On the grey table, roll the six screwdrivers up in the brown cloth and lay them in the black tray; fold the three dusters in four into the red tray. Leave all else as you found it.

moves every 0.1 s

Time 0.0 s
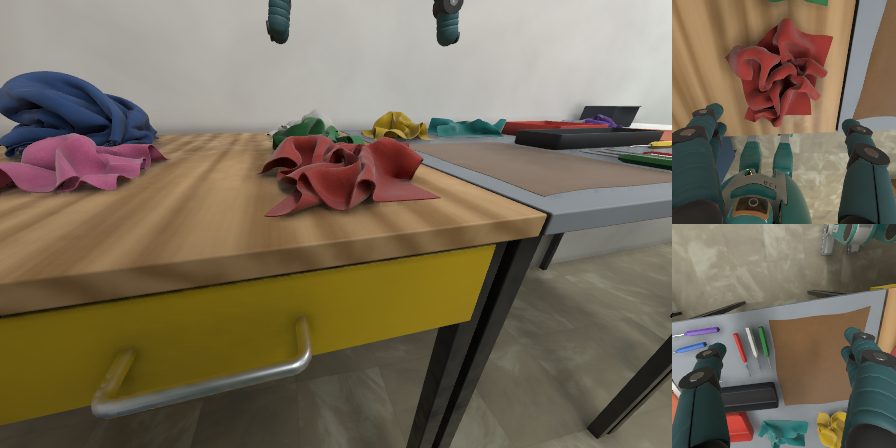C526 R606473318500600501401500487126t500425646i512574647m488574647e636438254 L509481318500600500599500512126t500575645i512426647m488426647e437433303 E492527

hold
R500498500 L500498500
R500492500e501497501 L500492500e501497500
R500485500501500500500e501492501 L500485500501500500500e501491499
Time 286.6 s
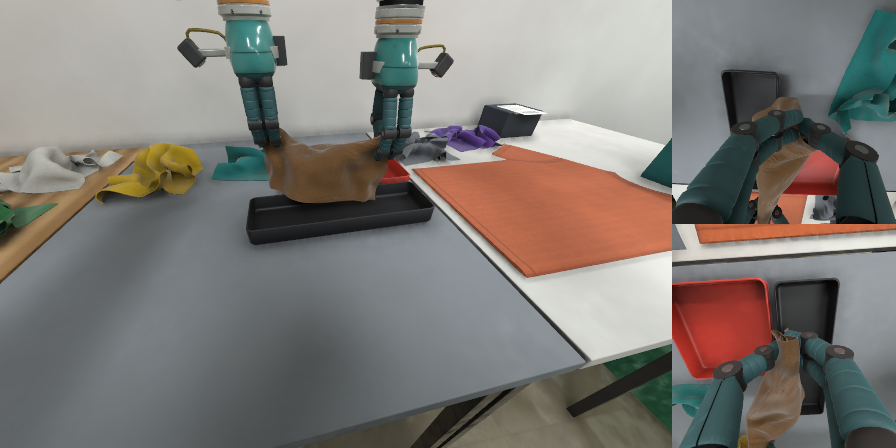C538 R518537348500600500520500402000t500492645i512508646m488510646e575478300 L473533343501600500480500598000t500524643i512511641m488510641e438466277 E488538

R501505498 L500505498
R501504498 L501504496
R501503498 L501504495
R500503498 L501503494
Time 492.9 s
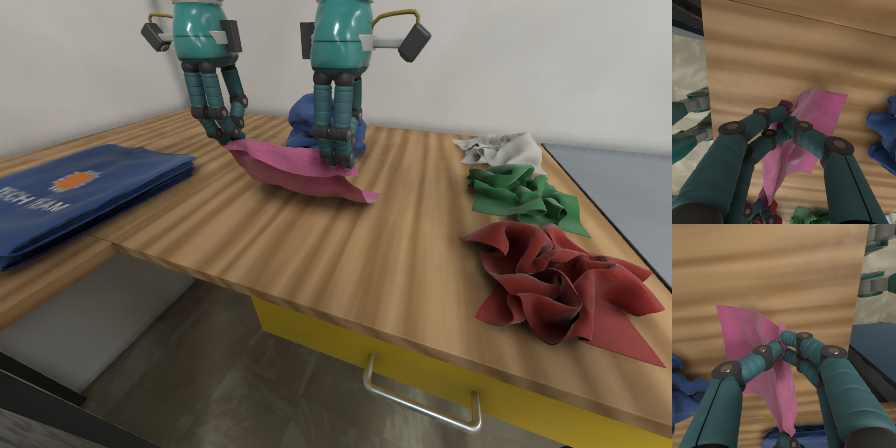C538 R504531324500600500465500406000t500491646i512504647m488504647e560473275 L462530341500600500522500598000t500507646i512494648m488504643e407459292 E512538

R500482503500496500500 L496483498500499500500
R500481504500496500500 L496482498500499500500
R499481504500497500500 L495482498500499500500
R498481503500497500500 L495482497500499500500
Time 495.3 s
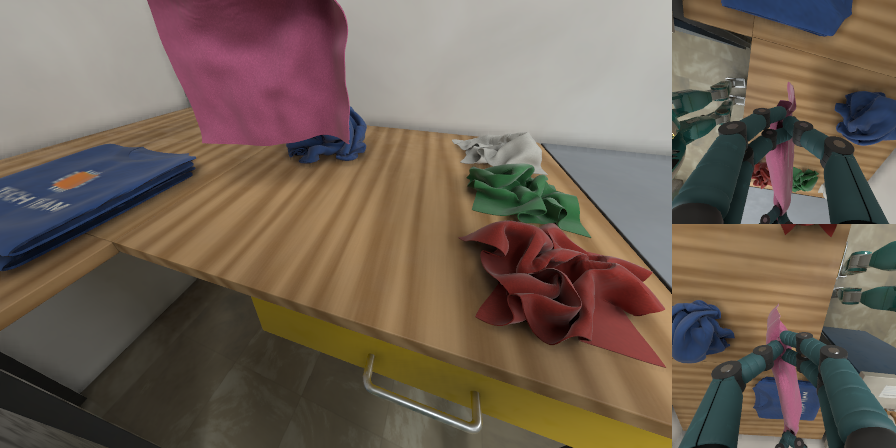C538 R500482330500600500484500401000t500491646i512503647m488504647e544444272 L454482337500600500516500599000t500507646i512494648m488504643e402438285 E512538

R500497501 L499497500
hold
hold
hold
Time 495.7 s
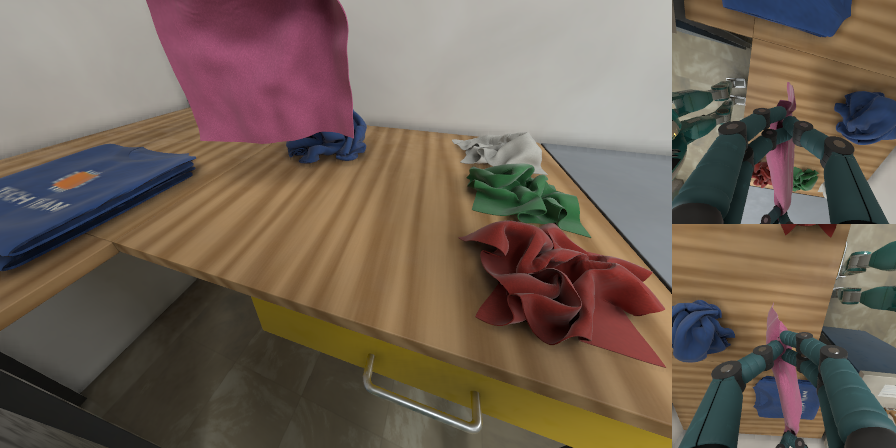C538 R500481330500600500484500401000t500491646i512503647m488504647e543444272 L454482337500600500516500599000t500507646i512494648m488504643e402438285 E512538

hold
hold
hold
hold
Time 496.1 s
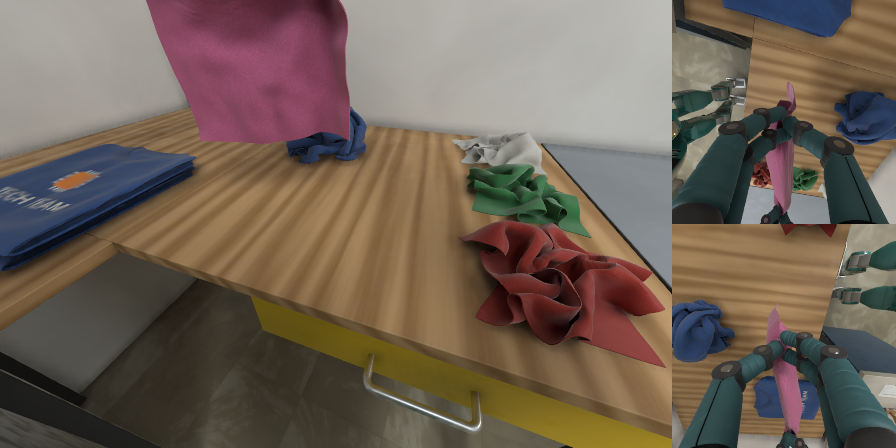C538 R500481330500600500484500401000t500491646i512503647m488504647e543444272 L454482337500600500516500599000t500507646i512494648m488504643e402438285 E512538

hold
hold
hold
hold
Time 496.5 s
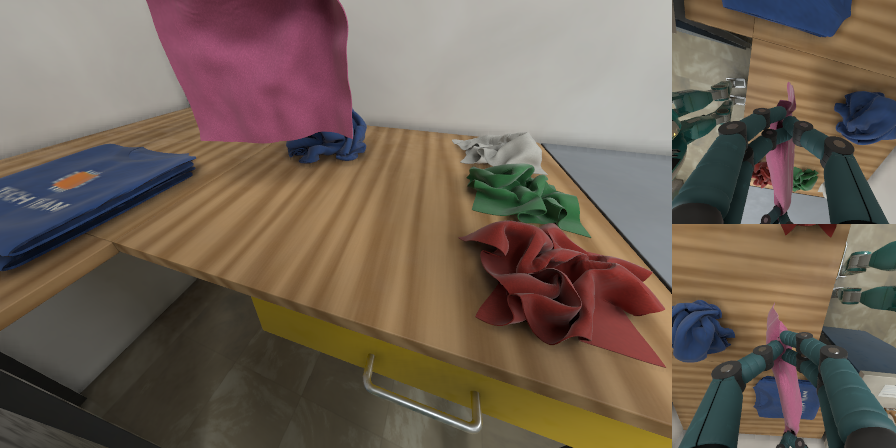C538 R500481330500600500484500401000t500491646i512503647m488504647e543444272 L454482337500600500516500599000t500507646i512494648m488504643e402438285 E512538

hold
hold
hold
hold
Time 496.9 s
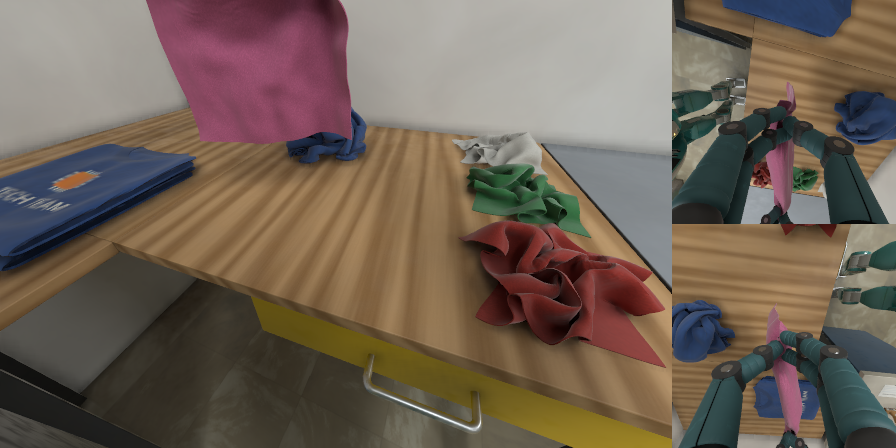C538 R500481330500600500484500401000t500491646i512503647m488504647e543444272 L454482337500600500516500599000t500507646i512494648m488504643e402438285 E512538

hold
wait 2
B500499500
B500496499
B500493499
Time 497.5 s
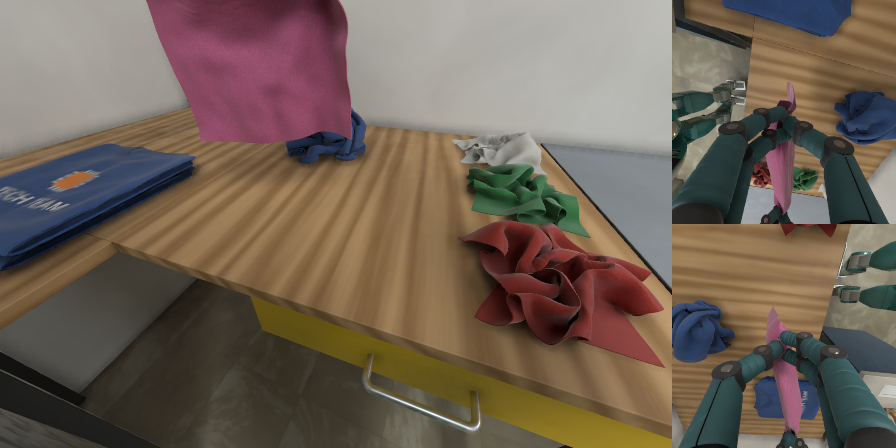C538 R500482330500600500484500401000t500491646i512503647m488504647e544444272 L454482337500600500516500599000t500507646i512494648m488504643e402438285 E512538

B500490498
B500488498
B500485497
B500483497
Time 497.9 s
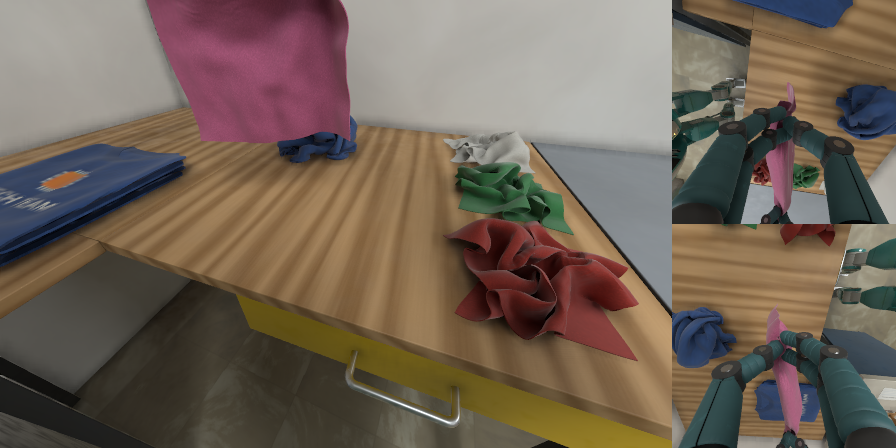C538 R499478331500600500483500401000t500491646i512503647m488504647e542440273 L453478339500600500516500599000t500507646i512494648m488504643e401435287 E512538

B500481497
B500479496
B501476495
B501474495
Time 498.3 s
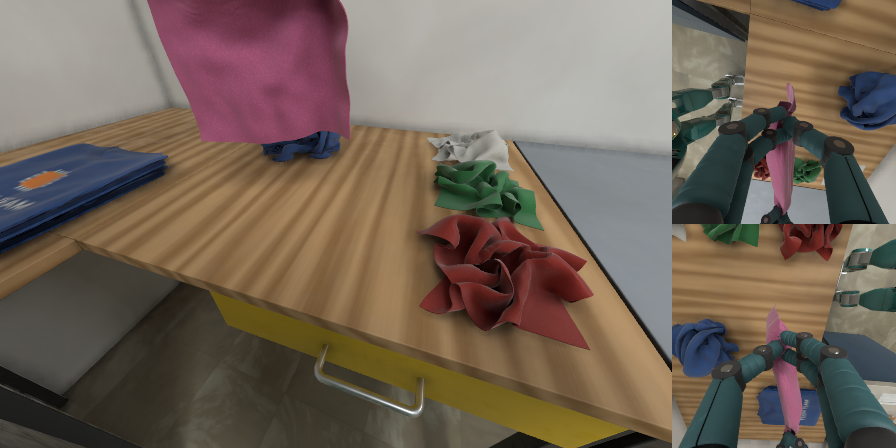C538 R503478337500600500483500401000t500491646i512503647m488504647e546440279 L457478345500600500517500599000t500507646i512494648m488504643e404434293 E512538

R501500500 B500472495
B500471495
B500469495
B500467494
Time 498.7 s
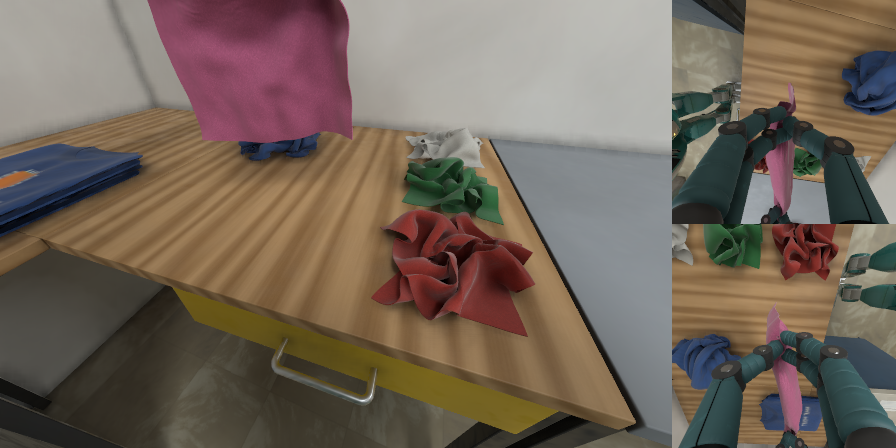C537 R496479334500600500485500401000t500491646i512503647m488504647e542441276 L450479340500600500514500599000t500507646i512494648m488504643e400436287 E512538

B500465493
B500464493
B500464494
B500463494
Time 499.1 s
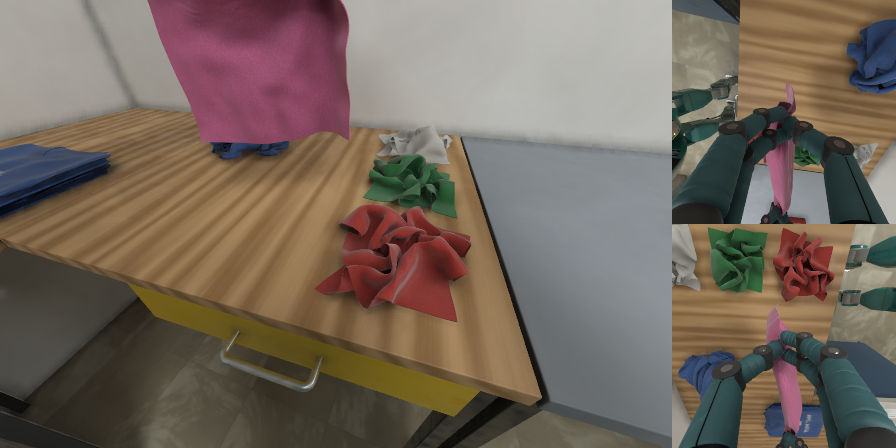C538 R502481333500600500484500401000t500491646i512503647m488504647e545443275 L455481340500600500516500599000t500507646i512494648m488504643e403438288 E512538

B500462493
B501461493
B501460493
B500460493
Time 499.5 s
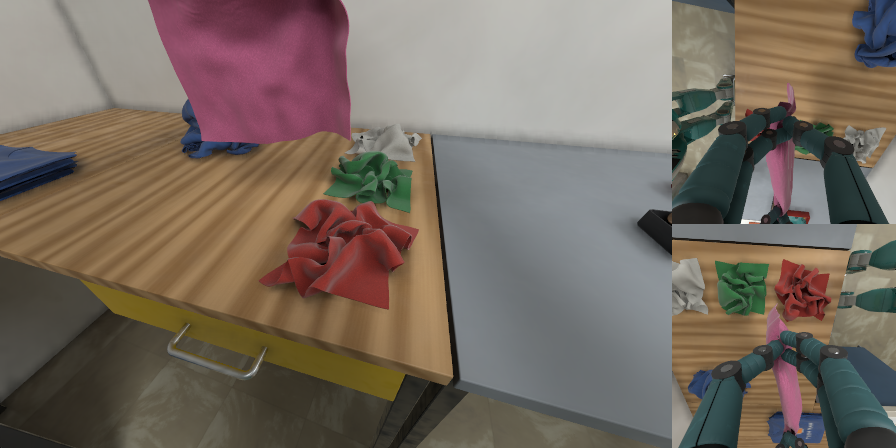C538 R501479332500600500485500401000t500491646i512504647m488504647e545441275 L455479339500600500515500599000t500507646i512494648m488504643e403435287 E512538

B500460492
B500460492
B500460493
B500461493
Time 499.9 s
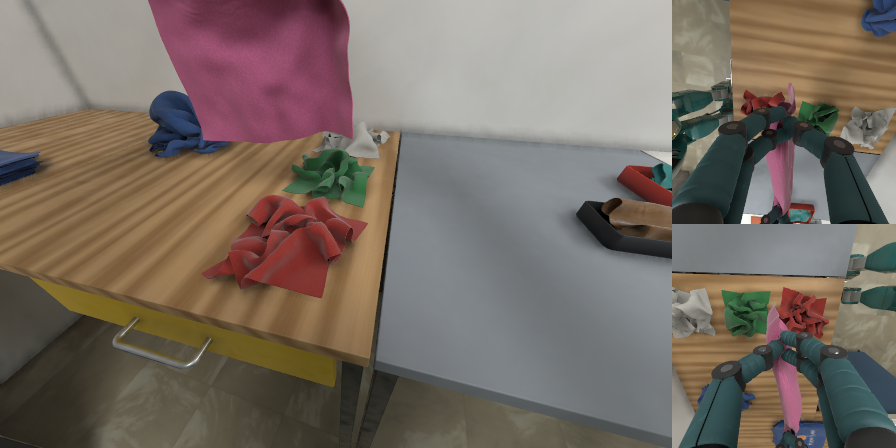C538 R501478332500600500484500401000t500491646i512504647m488504647e545440274 L455478339500600500515500599000t500507646i512494648m488504643e403435286 E512538

B500462493
B500462493
B500463493
B500464494
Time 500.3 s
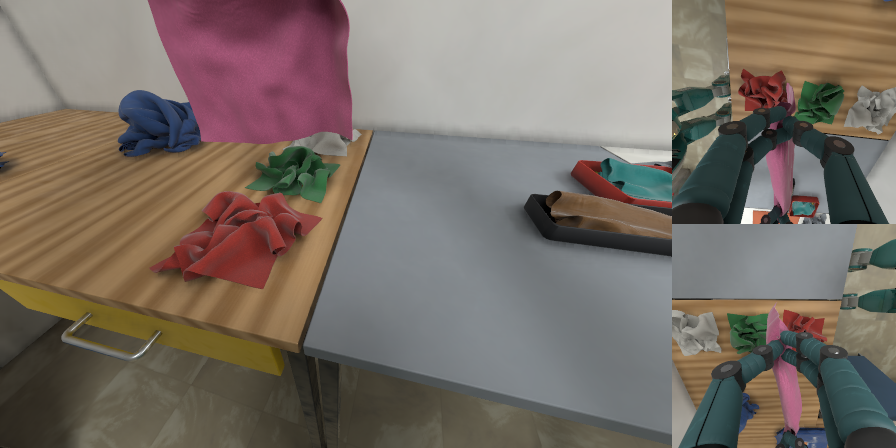C538 R498479332500600500484500401000t500491646i512504647m488504647e542441274 L452479339500600500515500599000t500507646i512494648m488504643e400436287 E512538

B501465494
B501467494
B500469494
B500470494
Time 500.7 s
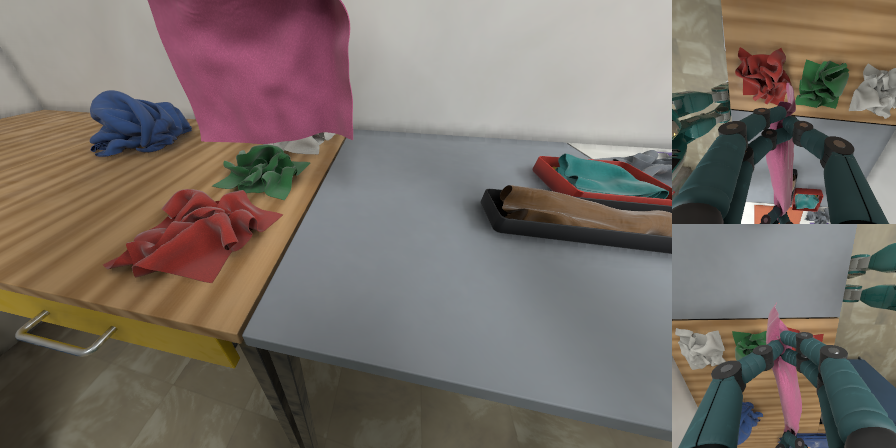C538 R498480331500600500484500401000t500491646i512504647m488504647e541443273 L452481339500600500516500599000t500507646i512494648m488504643e400437286 E512538

B500472495
B500474496
B500475496
B500477496
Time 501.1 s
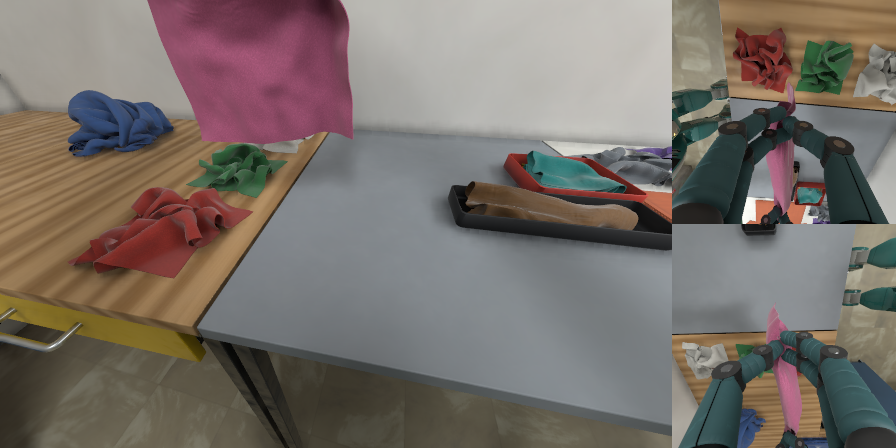C539 R499481331500600500483500401000t500491646i512504647m488504647e542443273 L452481339500600500517500599000t500507646i512494648m488504643e400437287 E512538

B500480496
B500483496
B500485497
B500487498
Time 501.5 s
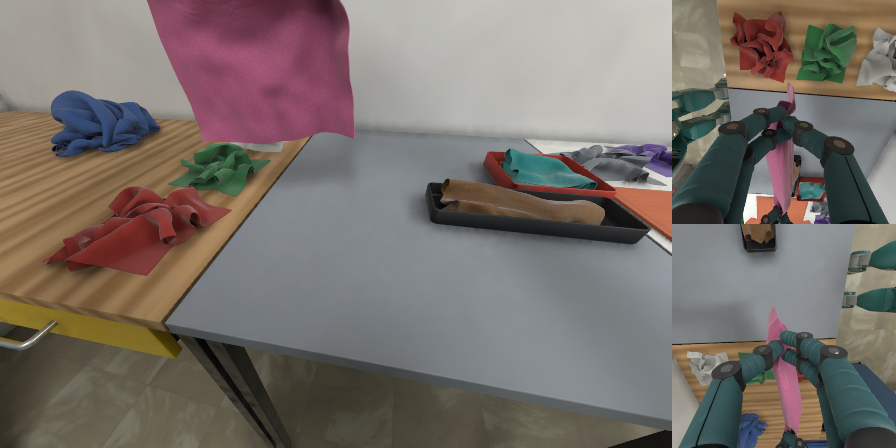C538 R497479332500600500484500401000t500491646i512504647m488504647e541442275 L451480339500600500515500599000t500507646i512494648m488504643e399436287 E512538

B500490498
B500493499
B501495499
hold
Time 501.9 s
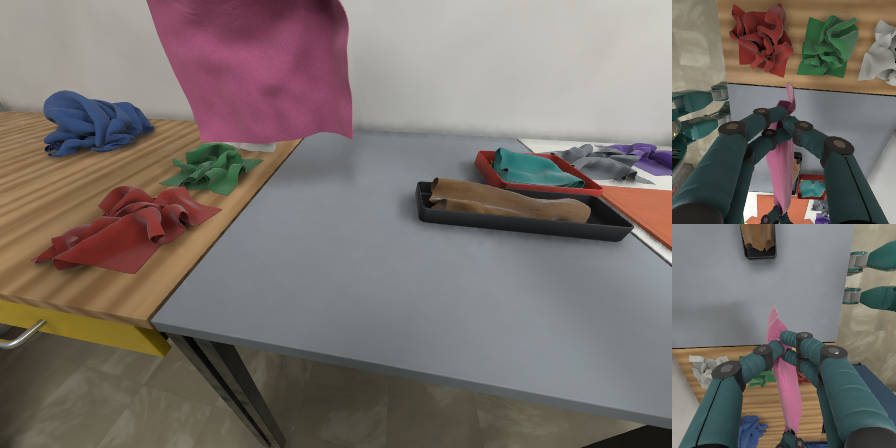C538 R497481336500600500484500401000t500491646i512504647m488504647e540444278 L450482344500600500516500599000t500507646i512494648m488504643e398438292 E512538

L500500501 B504498500
B514495501
B528489501
R503502504499500500500 B540484500
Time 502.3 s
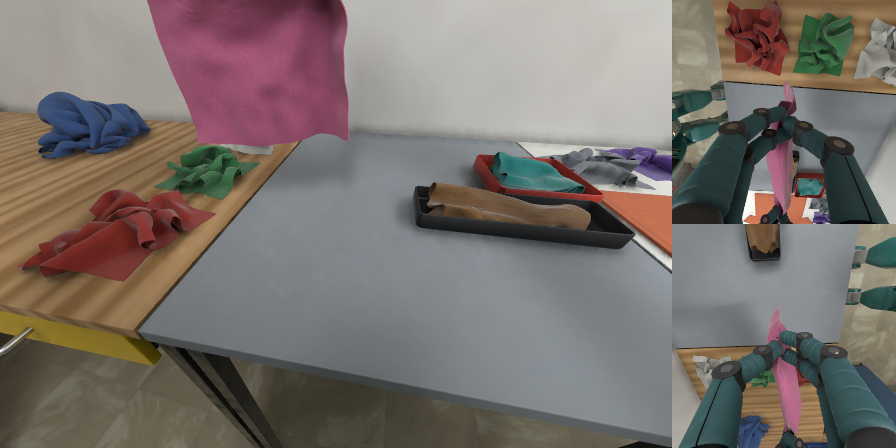C538 R498482337500600501484501401000t500491646i512504647m488504647e542445280 L452482345501600501516499599000t500507646i512494648m488504643e401439294 E512538

B549481500
B555479501
B556479501
B555479501
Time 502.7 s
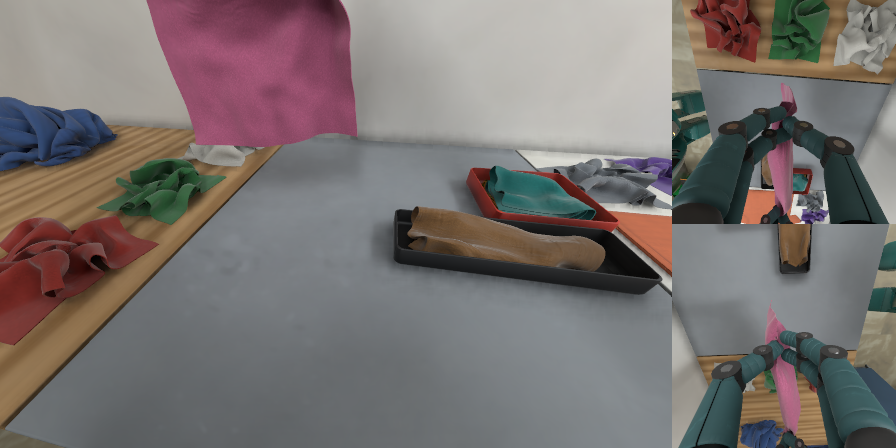C538 R500478335500600500483500401000t500491646i512504647m488504647e542440277 L454478343500600500517500599000t500507646i512494648m488504643e401435291 E512538

B551480501
B544483501
B533487500
B521492500
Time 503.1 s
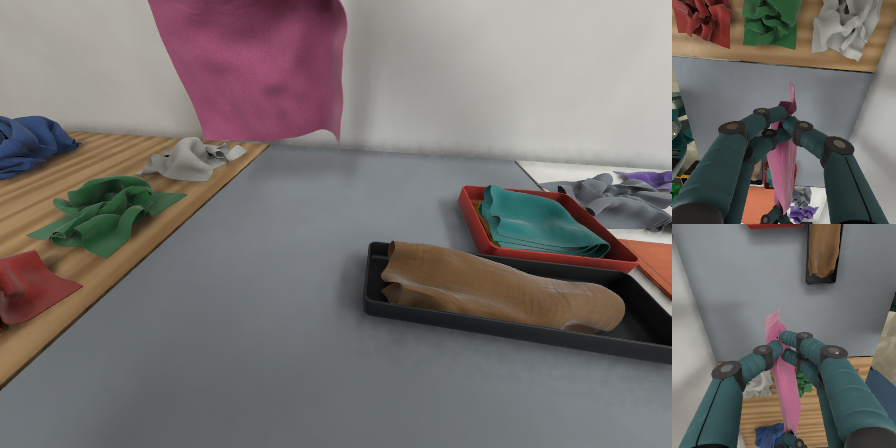C538 R501479334500600500484499401000t500491646i512504647m488504647e543441275 L454480341500600500516500599000t500507646i512494648m488504643e402436288 E512538

hold
hold
hold
hold
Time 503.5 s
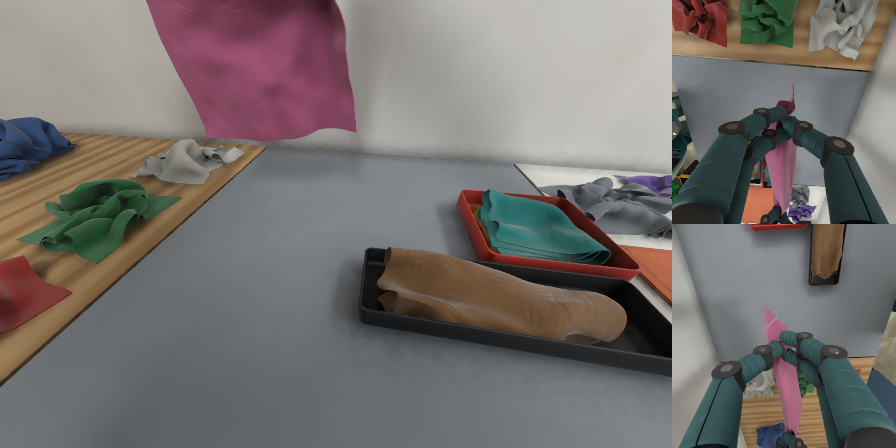C538 R497478331500600500484500401000t500491646i512504647m488504647e540441273 L451479338500600500515500599000t500507646i512494648m488504643e399435286 E512538

hold
hold
hold
hold
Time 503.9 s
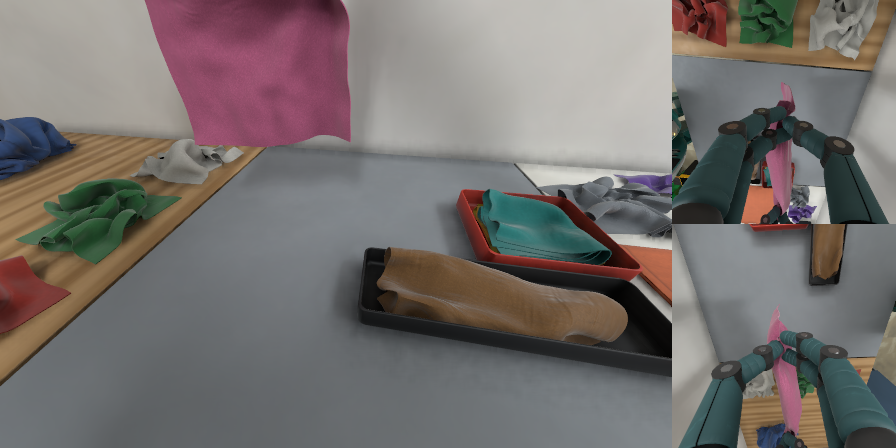C538 R499482331500600500484500401000t500491646i512504647m488504647e541445272 L453483338500600500516500599000t500507646i512494648m488504643e400439286 E512538

hold
hold
hold
hold
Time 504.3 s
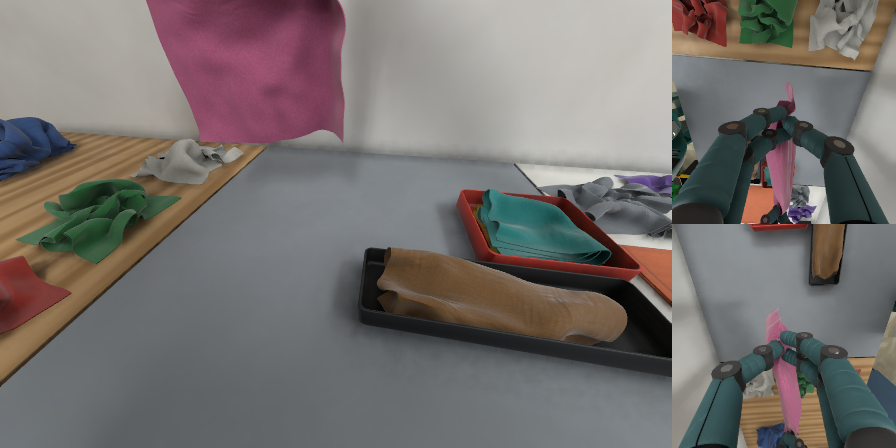C538 R497479331500600500484500401000t500491646i512504647m488504647e540441273 L451479338500600500515500599000t500507646i512494648m488504643e399435286 E512538

hold
hold
hold
hold
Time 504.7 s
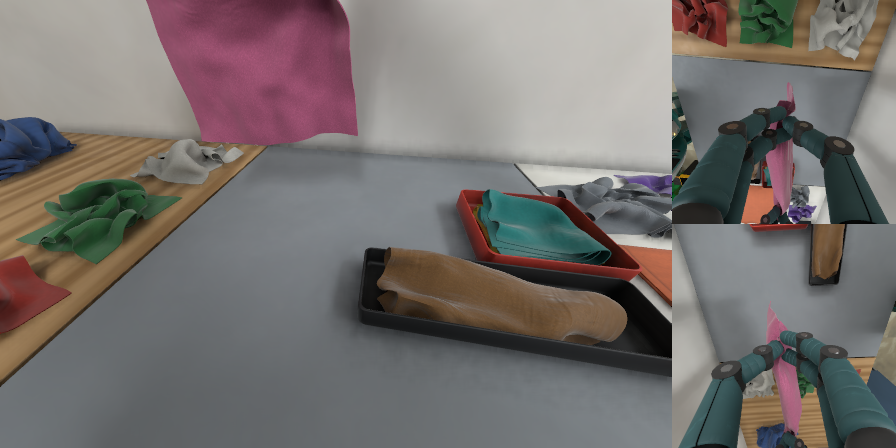C538 R497479331500600500484500401000t500491646i512504647m488504647e540441273 L451479338500600500515500599000t500507646i512494648m488504643e399435286 E512538

hold
hold
hold
hold
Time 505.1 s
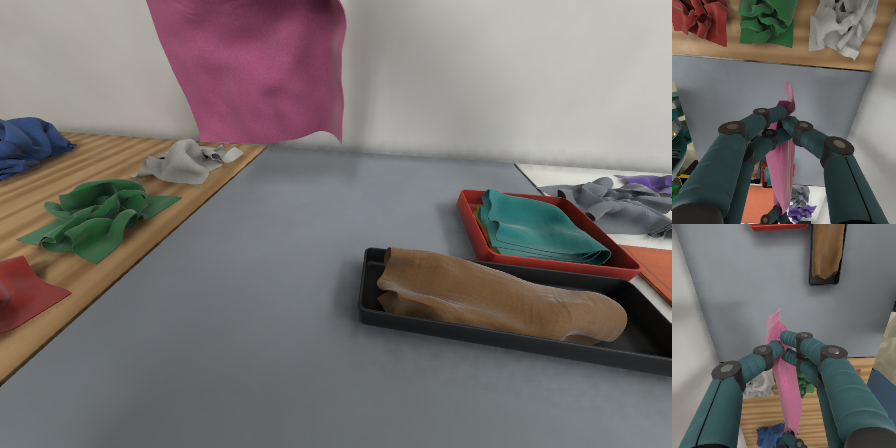C538 R497479331500600500484500401000t500491646i512504647m488504647e540441273 L451479338500600500515500599000t500507646i512494648m488504643e399435286 E512538

hold
hold
hold
hold
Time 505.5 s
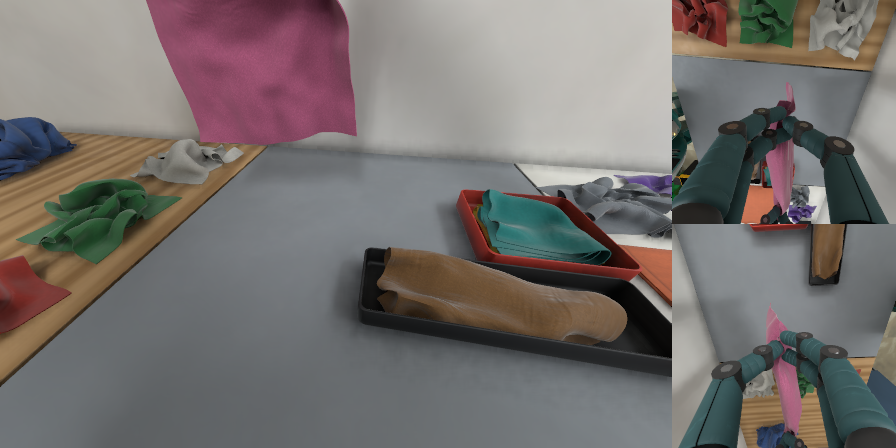C538 R497479331500600500484500401000t500491646i512504647m488504647e540441273 L451479338500600500515500599000t500507646i512494648m488504643e399435286 E512538

hold
hold
hold
hold
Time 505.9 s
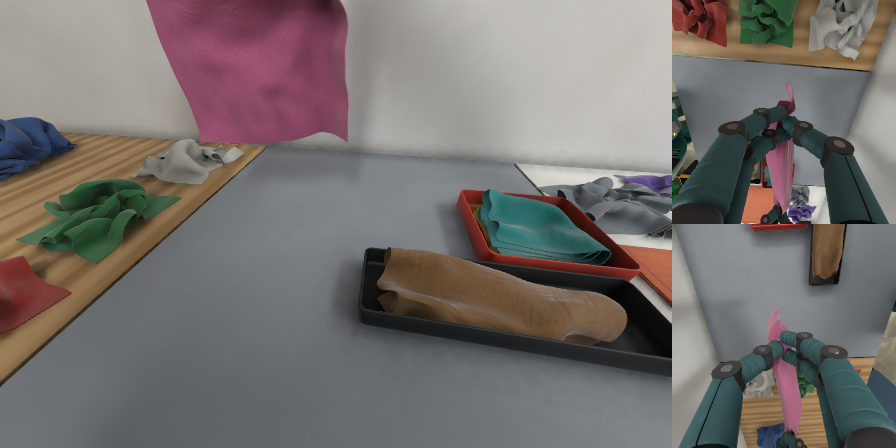C538 R497479331500600500484500401000t500491646i512504647m488504647e540441273 L451479338500600500515500599000t500507646i512494648m488504643e399435286 E512538

hold
hold
hold
hold
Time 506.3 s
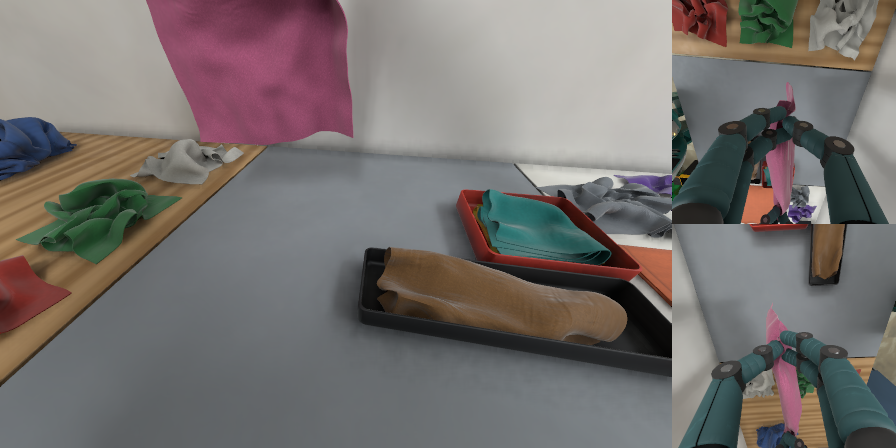C538 R497479331500600500484500401000t500491646i512504647m488504647e540441273 L451479338500600500515500599000t500507646i512494648m488504643e399435286 E512538

hold
hold
hold
hold
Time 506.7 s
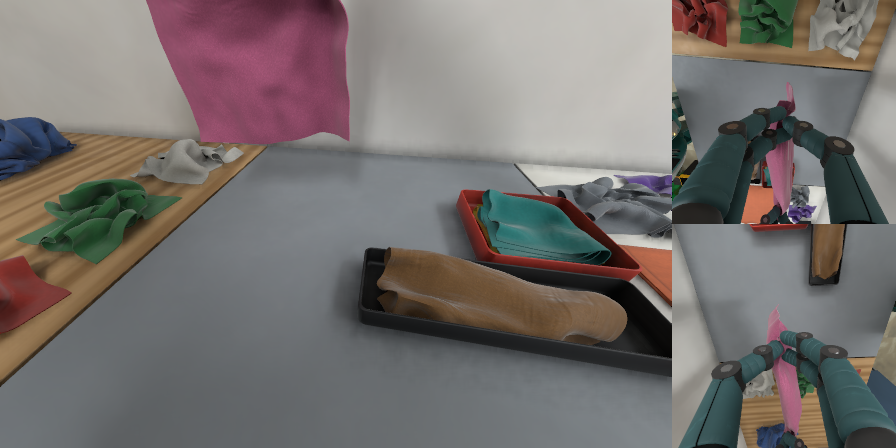C538 R497479331500600500484500401000t500491646i512504647m488504647e540441273 L451479338500600500515500599000t500507646i512494648m488504643e399435286 E512538

hold
hold
hold
hold
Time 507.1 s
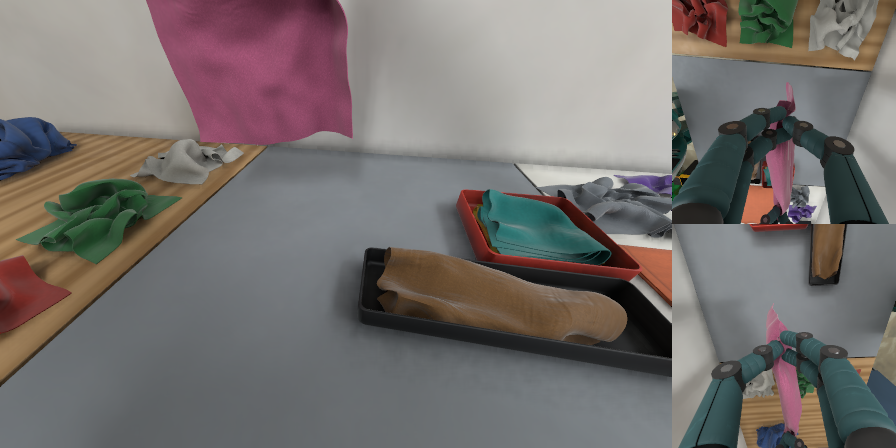C538 R497479331500600500484500401000t500491646i512504647m488504647e540441273 L451479338500600500515500599000t500507646i512494648m488504643e399435286 E512538

hold
hold
R500504500 L500504500
R500508501 L501508501
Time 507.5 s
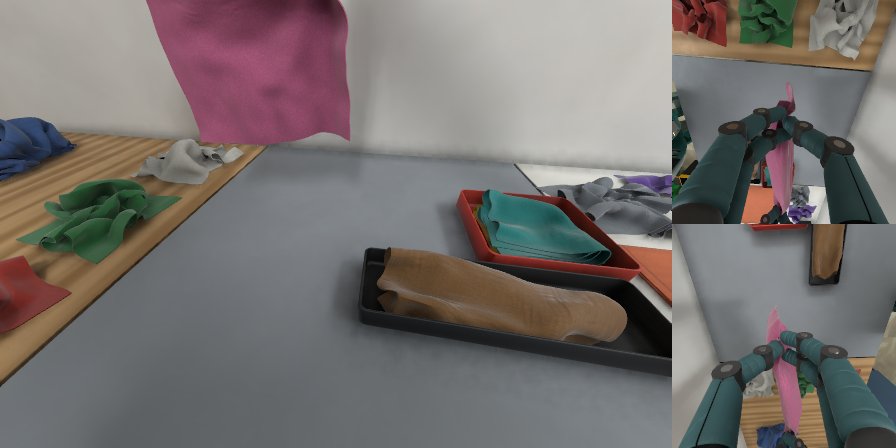C538 R497479331500600500484500401000t500491646i512504647m488504647e541441273 L451480338500600500516500599000t500507646i512494648m488504643e399436286 E512538

R501514502 L501514502
R501518502500501500500 L501517503500501500500
R502520501 L501519503
R501519501 L501519502500501500500
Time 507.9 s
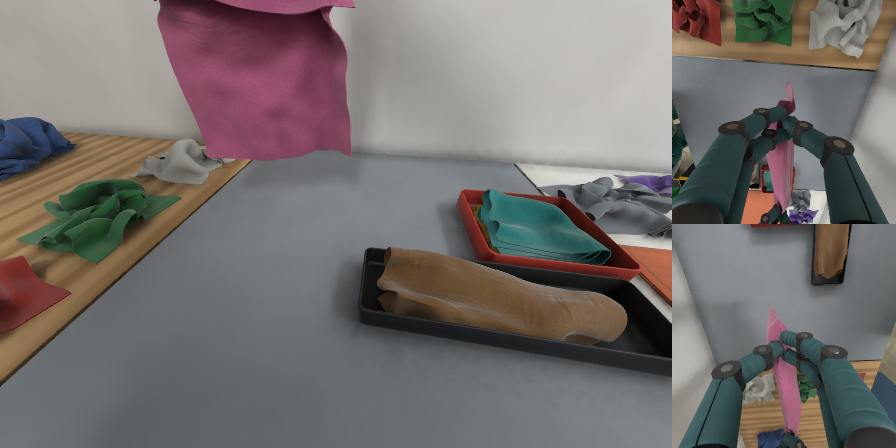C538 R498487332500600500483500401000t500491646i512504647m488504647e543445275 L452486340500600500516500599000t500507646i512494648m488504643e399438287 E512538

R501519502 L501519502
R501519501500501500500 L500519502
R500519500 L500519501
R500519500 L500519500
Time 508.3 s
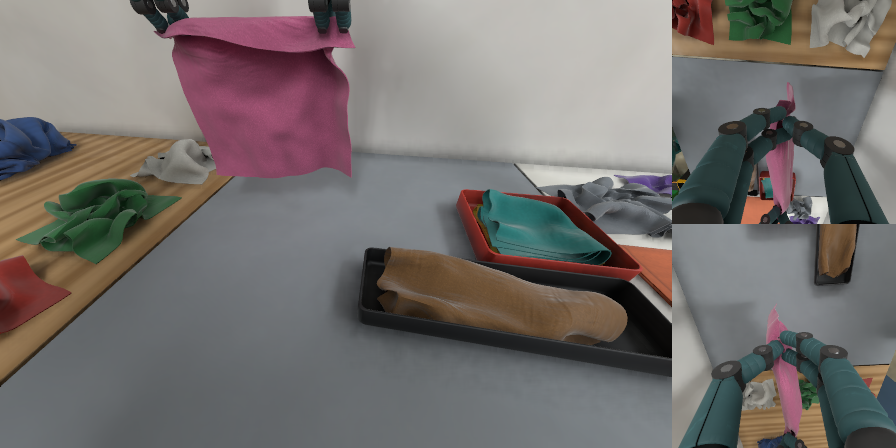C538 R498495332500600500482500402000t500491646i512504647m488504647e545450276 L452495340500600500517500599000t500507646i512494648m488504643e398442288 E512538

R500518499 L500519499
R500518497 L500518497
R499518495 L499517495
R499517493 L498517493
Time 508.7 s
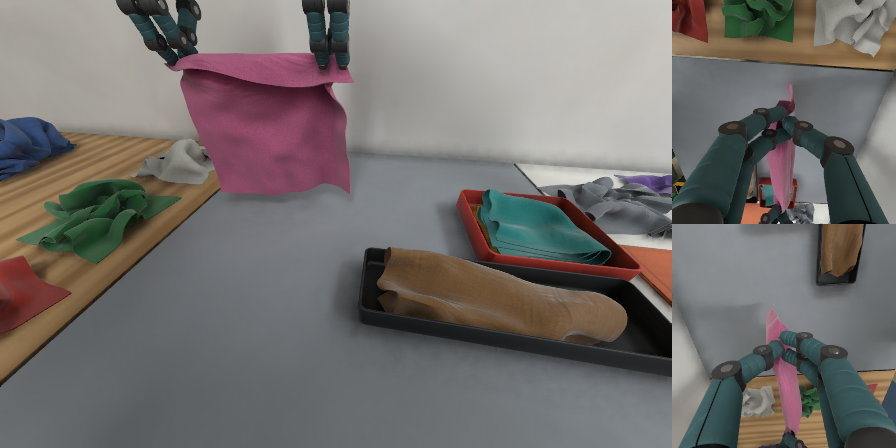C538 R498502331500600500482500402000t500491646i512504647m488504647e548455276 L452502339500600500517500599000t500507646i512494648m488504643e397445288 E512538

R499516491 L498516491
R498515489 L498515489
R497514487499500500500 L498514487499500500500
R498513487498500501500 L497514486
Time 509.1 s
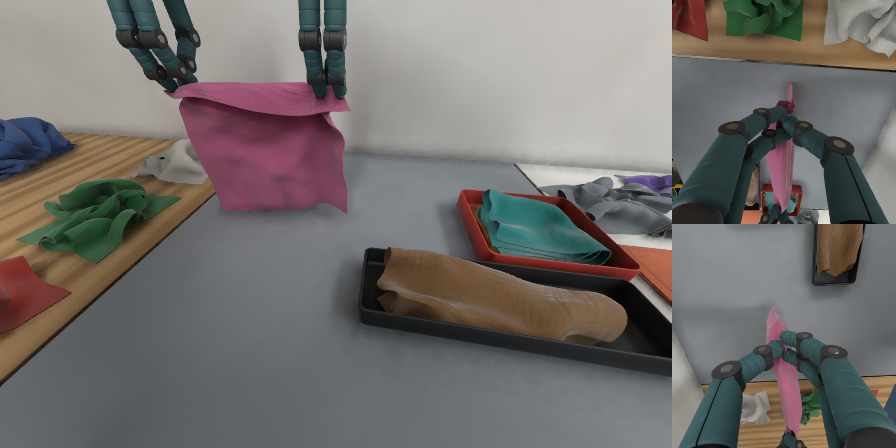C538 R497510326500600500482500402000t500491646i512504647m488504647e553459277 L451509334500600500517500599000t500507646i512494648m488504643e394447286 E512538

R498513487 L497514487498500500500
R497513486498500500500 L498513487
R497513486498500500500 L498513486498500501500
R498513486 L497513485
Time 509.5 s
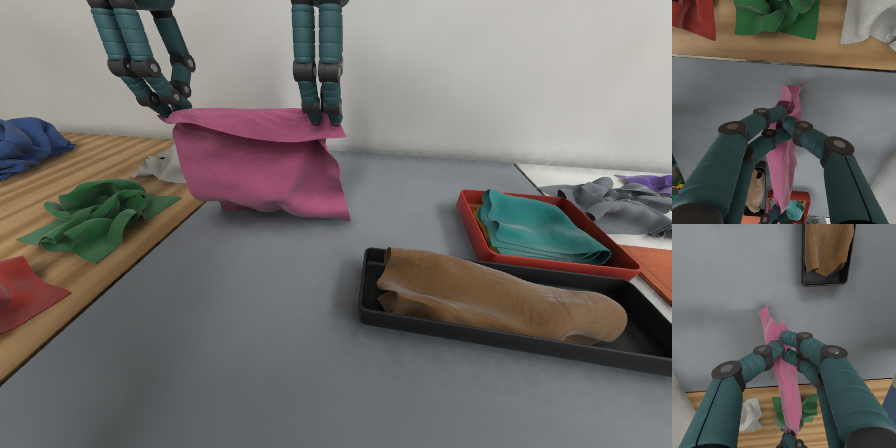C538 R496515321500600497483497402000t500491646i512504647m488504647e556463277 L450515329500600498517502599000t500507646i512494648m488504643e391449285 E512538

R498513486498500500500 L498512486498500500500
R498513486 L498512486
R497513486498500501500 L497513486498500500500e495499496
R497513486498500501500 L497513486498500500500e496500497
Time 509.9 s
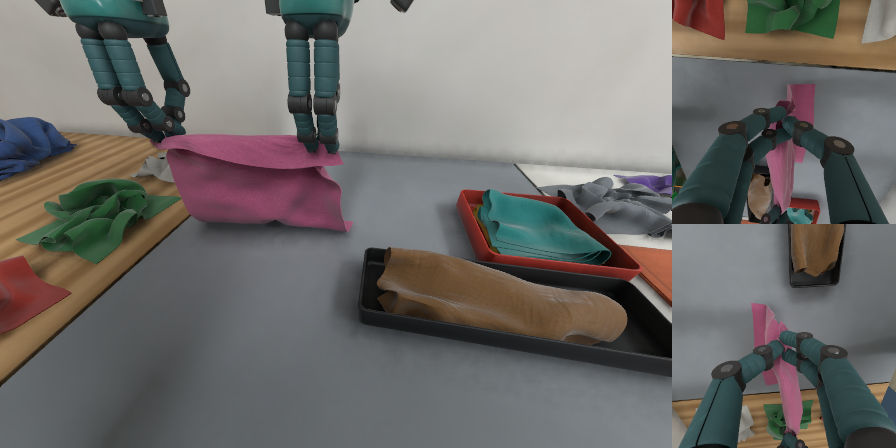C538 R495521314499600495482495402000t500491646i512504647m488504647e559466277 L449521322499600495517505598000t500507646i512494648m488504643e388450283 E512538

R498512486498500500500 L498512486498500501500
R498512486498500500500 L498513486498500501500
R497513486497500501500 L497513487498500500500
R497513487 L497513486497501500500
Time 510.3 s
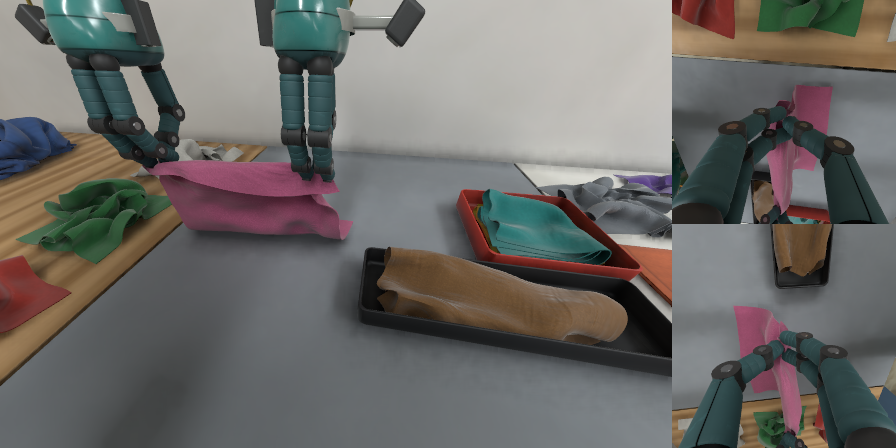C538 R494527308498600492483491402000t500491646i512504647m488504647e560470276 L448527316498600492517508598000t500507646i512494648m488504643e387451282 E512538

R497513487498500500500 L497513486497500500500
R498513486497500500500 L498513486498500500500
R498513486 L498513486498500501500
R498513486498500501500 L498512486498500501500
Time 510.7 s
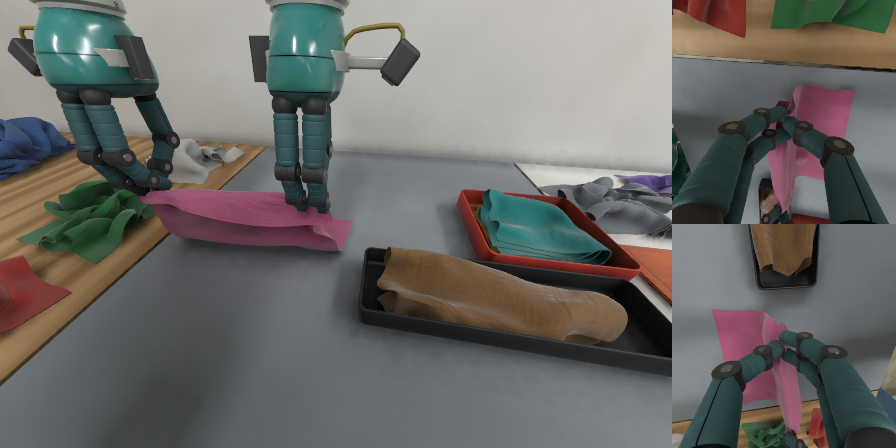C538 R493532302498599488483488402000t500491646i512504647m488504647e561474276 L447532310498599488517512598000t500507646i512494648m488504643e385453281 E512538

R498512486498500501500 L497512486498500500500
R497512486497500500500 L497513486497500500500
R497512487497500500500 L498513486497500500500
R497513486497500501500 L498513486497500501500
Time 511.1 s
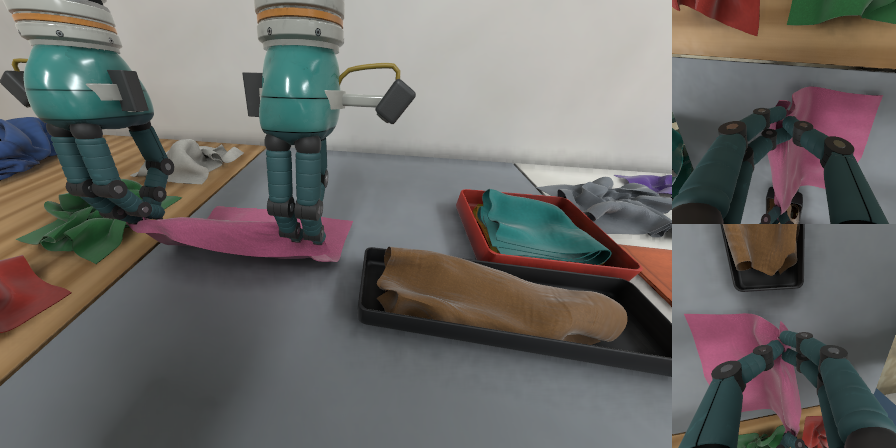C538 R492538296498599485483484403000t500491646i512504647m488504647e562478275 L445538304497599485517516597000t500507646i512494648m488504643e384456280 E512538

R498513486497500501500 L497512486497500501500
R498512486497500500500 L498512486497500500500
R497511485497500500500 L497512486498500500500
R497512485497500501500 L497512486498500501500
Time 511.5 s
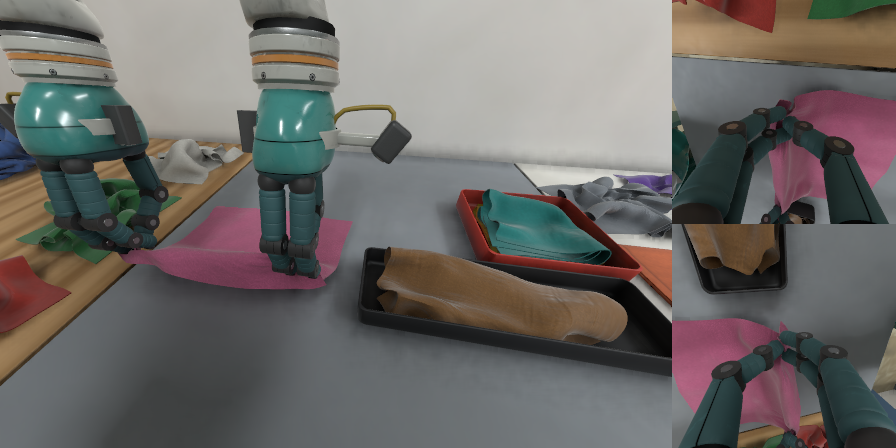C538 R491543290497598481483481403000t500491646i512503647m488504647e562482274 L445543298497598481517519597000t500507646i512494648m488504643e383458280 E512538

R497512485497500501500 L497512485497500501500
R497512485 L498511485497500500500
R497511485498500500500e500512496 L498510485497500500500
R498509485497500500500 L497510485
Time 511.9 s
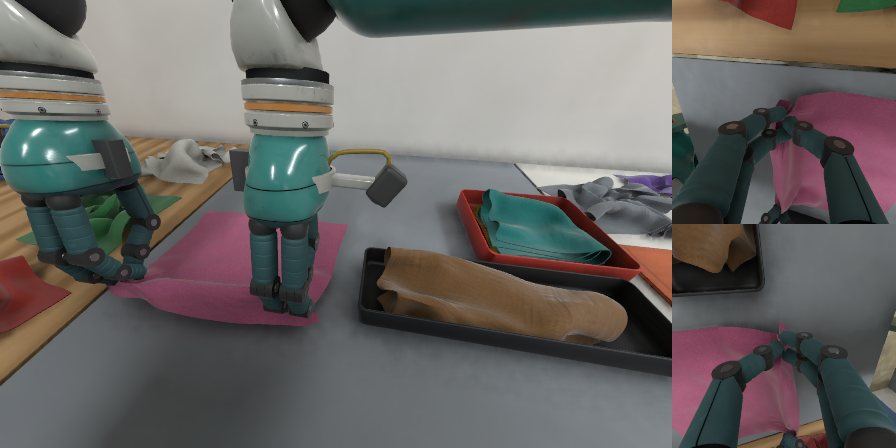C538 R489548284496597478483477404000t500491646i512503647m488504647e563487273 L443548292496597477517523596000t500507646i512494648m488504643e382460279 E512538

R498508487 L498508486498500500500
R498506490499500501500 L498506489
R499504492 L498504492
R499503494499500500500 L499502494
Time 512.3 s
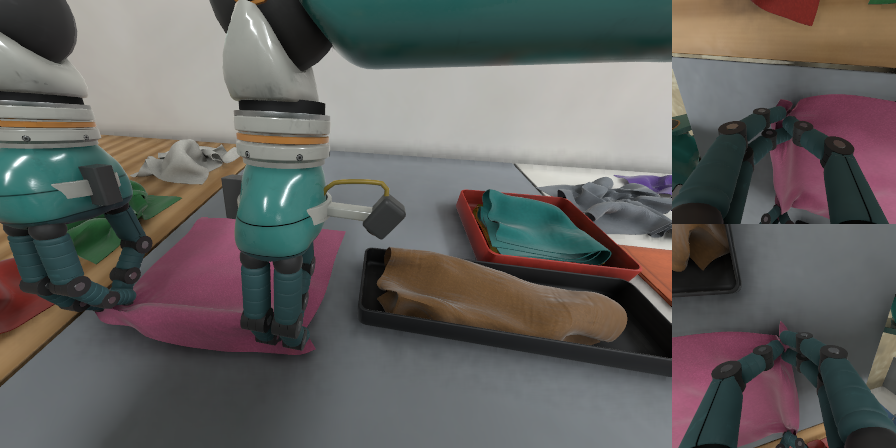C538 R489551278495597475483474405000t500491646i512503647m488504647e563490272 L442551286496597475517525595000t500507646i512494648m488504643e381462278 E512538

hold
R500500499
hold
L500500500
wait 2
R500500499m500487494 L499500499
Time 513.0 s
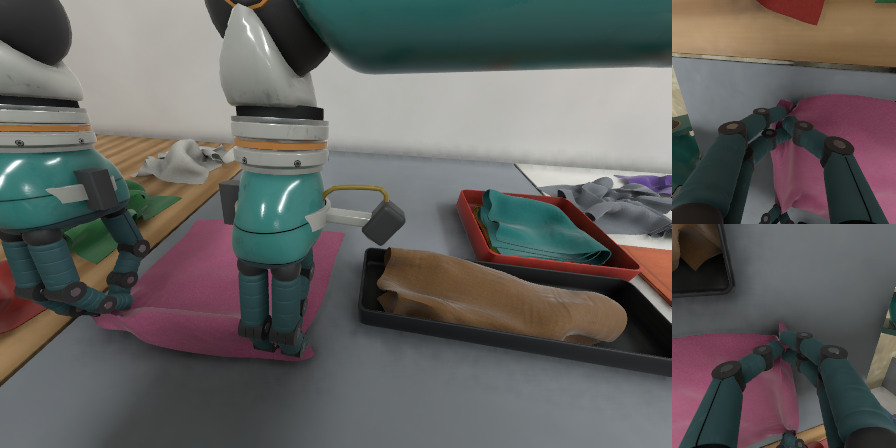C538 R488552277495597474483474405000t500491646i512503647m488504647e563490272 L442552285496597475517525595000t500507646i512494648m488504643e381462278 E512538

Rt500509495i500495496m500495496 L499500498t500492495i500508495m500498500
R500500498t500494499i500510499m500510499 L500500497t500507499i500492499m500483503
R499499497t500483500i500521500m500520500 L500499497t500518500i500483499m500477503
R499499497t500480501i500523500m500523500 L499499498t500521501i500480500m500472503
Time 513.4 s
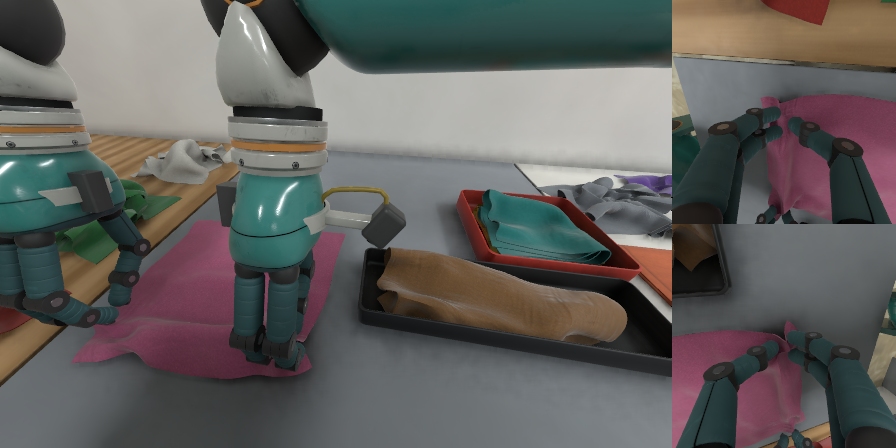C538 R488551276495597474483474405018t500481645i512516646m488516647e563490272 L442551284496597475517525595015t500518645i512485646m488487646e380462278 E512538

R499499498i500516500m500516500 L499499498i500484500
R500500498t500494500i500507500 L500500498m500490500
R500500497m500502500 L500500498e503496502
R500500497 L500500497i500499500e502497501
